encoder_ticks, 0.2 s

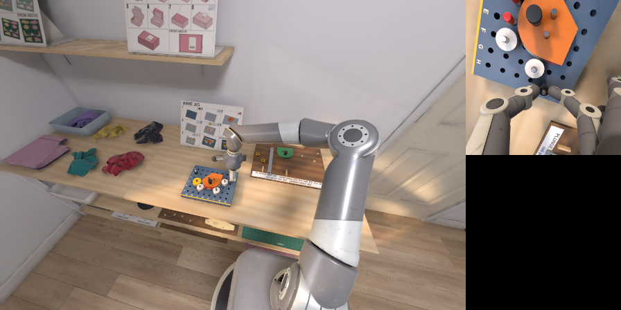R joints 18 55 70 104 -75 74 32, 509 290 65, -5 6 -100, 95 30 -3, 13, tips 0 -18 176, 30 111 168, 0 18 178, -30 111 168. Torso joints 648. Base. Camera 18 174 758, 67 15 -72, 21 -98 0
2257,2676,2846,3235,1199,2895,2416,13,0,-18,176,30,111,168,0,18,178,-30,111,168,648,0,0,2048

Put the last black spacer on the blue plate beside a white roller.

2255,2688,2843,3239,1185,2889,2427,0,0,-15,175,30,111,167,0,13,176,-30,110,168,647,0,0,2048
